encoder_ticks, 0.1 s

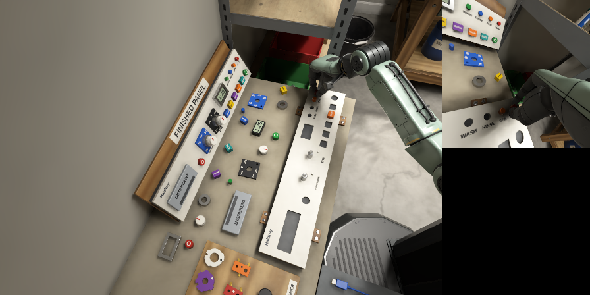R joints 66 7 97 0 -66 -1, 319 -499 899, 0 -2 -100, 41 -91 2, 0, tips 20 43 148, 22 70 150, 8 54 76, -13 51 67. Torso joints 763. Camera 562 160 1646, 10 -51 -85, -99 -2 -10
2802,2128,3157,2045,1291,2041,0,20,43,148,22,70,150,8,54,76,-13,51,67,763

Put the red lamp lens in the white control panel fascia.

2806,2133,3152,2052,1284,2039,0,20,42,148,22,71,150,8,53,77,-13,51,68,763
